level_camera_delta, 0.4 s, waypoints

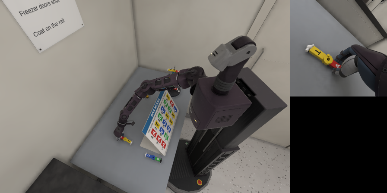R -226 979 436, 0 100 0, -52 0 -86, 14, tips 12 25 104, 20 51 106, 5 52 105, -8 34 52, -17 33 48. Base. Camera 1752, -3 76 65, 100 5 0

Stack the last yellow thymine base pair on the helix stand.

R500445500500500500486t502520493i498488496m500490496r500500497l500500497 B500500500
